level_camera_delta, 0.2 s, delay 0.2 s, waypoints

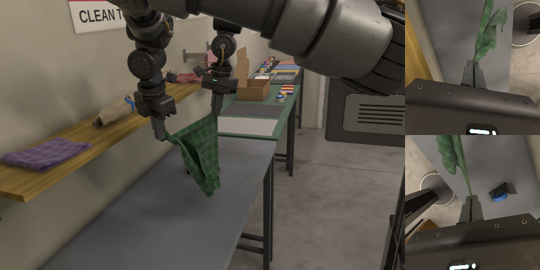R 19 309 929, -18 98 -5, -73 -10 68, 2. L -140 303 757, -1 98 19, 72 14 -68, 2. Base. Camera 637, -3 38 92, 100 8 0

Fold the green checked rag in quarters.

R483522478476499514498 L511471495493499503498 B500500500
